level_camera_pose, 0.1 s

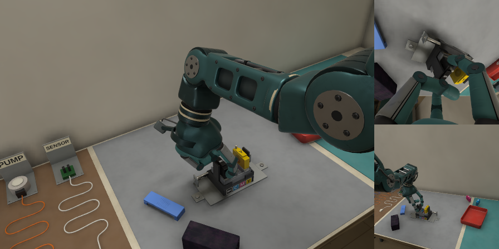R 26 473 480, 29 95 15, 83 -32 46, 47, tips 0 30 106, 28 16 156, -28 16 156. Base. Camera 541, -4 59 81, 100 7 0
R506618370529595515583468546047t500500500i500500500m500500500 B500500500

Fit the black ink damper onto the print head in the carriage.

R506618370529595515583468546033i500500499m500500499
